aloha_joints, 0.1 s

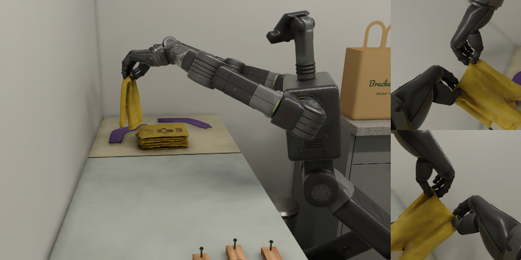R joints 105 30 -71 49 113 -46 -42, 760 -163 300, 47 33 -82, 52 64 56, 0, tips 16 45 122, 21 59 126, 3 56 125, -13 50 121, -27 53 109. L joints 123 0 -102 61 52 -58 59, 718 -71 300, 56 12 -82, -81 28 -51, 1, tips 20 -44 121, 22 -61 126, 4 -58 125, -12 -52 122, -28 -55 110. Torso joints 190. Base. Camera 136 1365 587, 20 -93 -31, -98 -22 1
[2.148, -0.005, -1.776, 1.070, 0.903, -1.016, 1.028, 0.01, 0.020, -0.044, 0.121, 0.022, -0.061, 0.126, 0.004, -0.058, 0.125, -0.012, -0.052, 0.122, -0.028, -0.055, 0.110, 1.839, 0.527, -1.234, 0.856, 1.979, -0.809, -0.731, 0.00, 0.016, 0.045, 0.122, 0.021, 0.059, 0.126, 0.003, 0.056, 0.125, -0.013, 0.050, 0.121, -0.027, 0.053, 0.109, 0.190, 0.000, 0.000, 0.000]

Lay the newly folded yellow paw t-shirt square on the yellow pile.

[2.117, -0.006, -1.785, 1.039, 0.877, -0.987, 1.027, 0.00, 0.018, -0.058, 0.115, 0.021, -0.045, 0.120, 0.004, -0.053, 0.122, -0.012, -0.053, 0.121, -0.028, -0.055, 0.110, 1.817, 0.478, -1.213, 0.780, 1.988, -0.803, -0.791, 0.00, 0.018, 0.060, 0.115, 0.020, 0.044, 0.120, 0.004, 0.049, 0.122, -0.013, 0.050, 0.121, -0.027, 0.053, 0.109, 0.190, 0.000, 0.000, 0.000]
